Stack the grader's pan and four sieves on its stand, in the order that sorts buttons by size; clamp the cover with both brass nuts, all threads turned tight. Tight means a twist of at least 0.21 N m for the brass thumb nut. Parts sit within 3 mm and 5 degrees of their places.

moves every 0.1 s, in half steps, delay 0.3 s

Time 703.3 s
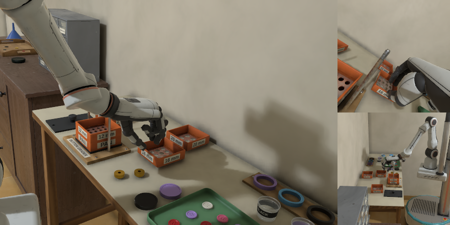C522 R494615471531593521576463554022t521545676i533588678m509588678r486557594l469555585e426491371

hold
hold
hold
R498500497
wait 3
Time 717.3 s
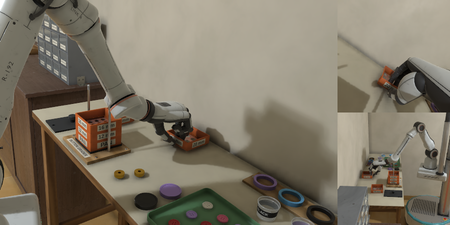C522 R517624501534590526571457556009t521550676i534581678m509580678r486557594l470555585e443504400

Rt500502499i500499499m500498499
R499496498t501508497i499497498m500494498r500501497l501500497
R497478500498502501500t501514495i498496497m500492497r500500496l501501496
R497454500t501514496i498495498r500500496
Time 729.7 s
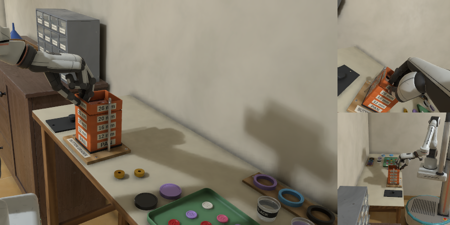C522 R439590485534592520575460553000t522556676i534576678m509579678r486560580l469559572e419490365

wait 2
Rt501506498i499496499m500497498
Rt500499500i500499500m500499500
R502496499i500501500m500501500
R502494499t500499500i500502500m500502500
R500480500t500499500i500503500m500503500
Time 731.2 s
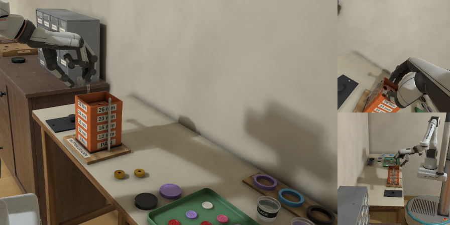C522 R435575494532593519578463550035t521539676i534594678m509595678r486557586l469556579e418490366

R469544582499510508500r500500503l500500502
R470554573500508507500l500500502
R473566566500506507500
R479576554502506506500l501499501
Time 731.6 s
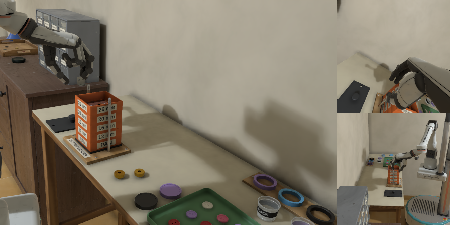C522 R428580511528595513584469545040t521536676i534597678m509597678r486557592l470556582e412496389

R484586542502506506500
R491588527501502504500
R495584516501500502500
R498568507
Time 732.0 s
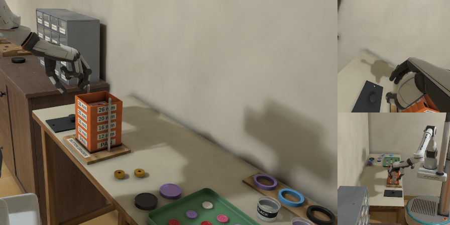C522 R421597527524597509588475539040t521536676i534597678m509597678r486557594l470556584e406507408

R500548500
R500522497501500502500
hold
hold
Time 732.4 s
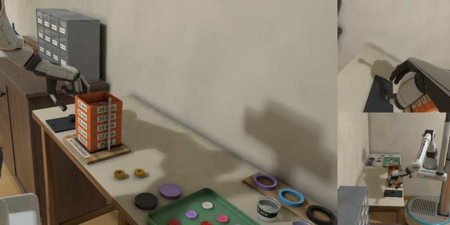C522 R420614531523597509589476539040t521536676i534597678m509597678r486557594l470555584e404515417

hold
R500514497
R499530498
R499538498
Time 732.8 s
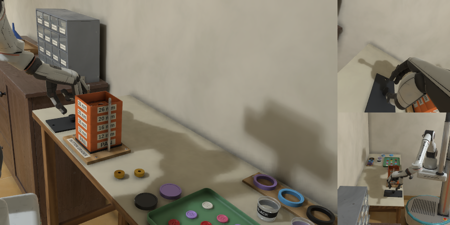C522 R420615531522597509589476539040t521536676i534597678m509597678r486557594l470555584e404516418

R500530500503498500500
R500516500
R500504497500500500500
hold
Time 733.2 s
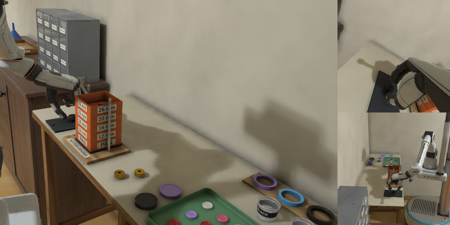C522 R420621531522597509589476539040t521536676i534597678m509597678r486557594l470555584e403518420

hold
Rt500502500i500497500m500497500
R502500499t500504500i500494500m500495500
Rt500504500m500495500
Rt500504500i499494500m500495500
Rt500503500i499494500m500495500
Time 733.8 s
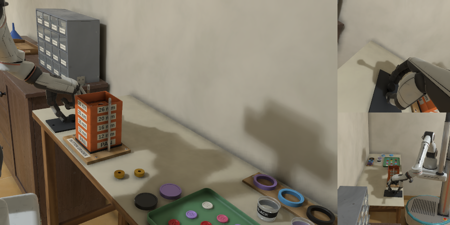C522 R420623531522597510589476539039t521536676i534596678m509597678r486557594l470555584e403518420

Rt500503500i500494500m500495500
Rt500504500i500499500m500494500
Rt500499500m500494499
Rt500504499i499496499m500498499
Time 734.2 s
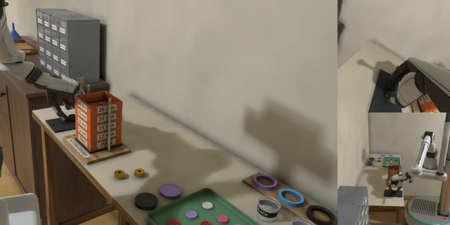C522 R420624531522597510589476539028t521541676i534589678m509591678r486557594l470555584e403518420

R502496499t501511497i499492498m500496497r500500496l500501497
R502480499500494500500t501513497l501500496
R502456499500486500500t501514497i499493498m500495498r500500496l501501496
R500424497500480500500t501516496i499493498m500495498r500500496l501501496
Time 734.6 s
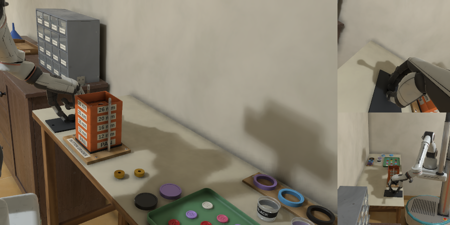C522 R420624531522597510589476539025t521541677i533587678m509586678r486557594l470555584e403518420

R500404497498476501500t502517495i499491497m500494497r500500496
R500390497500472503500t502519495m499492497r500500496l500501497
R502394496501470502500t502520494i498490497r499501496l500501497
R507392492503468500500r499501496l500501497
